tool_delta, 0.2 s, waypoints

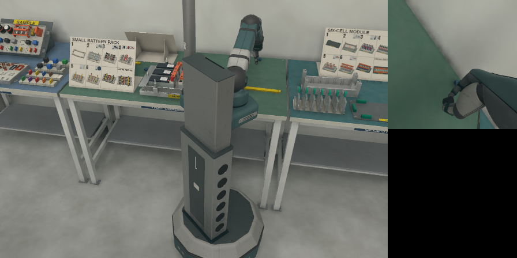R 396 1053 2014, 17 99 -2, 10 0 99, 5, tips 15 32 124, 15 61 126, 7 44 64. Base. Camera 1947, -1 63 78, 100 1 0

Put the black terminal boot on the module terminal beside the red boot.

R497495452500500500495t501507498i502492497m500501499 B500500500
